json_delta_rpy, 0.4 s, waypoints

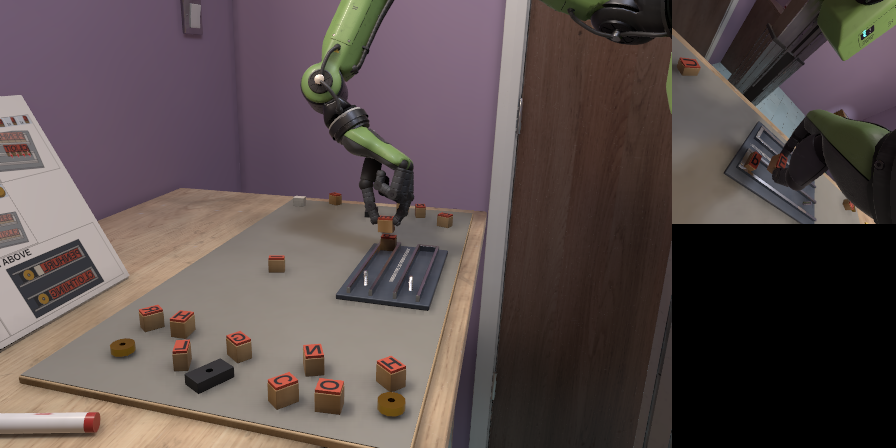R 404 -307 81, 15 19 -97, -68 73 4, 9, tips 15 30 124, 15 63 125, 7 45 63, -10 43 56. Base. Camera 870 387 320, -46 -84 -29, -88 48 0

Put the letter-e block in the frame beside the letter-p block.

{"arm": {"position": {"x": -2.7, "y": -1.3, "z": -12.3}, "rotation": {"roll": -0.9, "pitch": -0.8, "yaw": 0.0}, "grip": 0.00, "thumb": {"thumb_x": 2.4, "thumb_y": 20.0, "thumb_z": -6.2}, "index": {"index_x": 2.9, "index_y": -19.1, "index_z": -6.8}, "middle": {"middle_x": 0.0, "middle_y": 0.0, "middle_z": -0.1}, "ring": {"ring_x": 0.0, "ring_y": 0.1, "ring_z": 0.0}}}
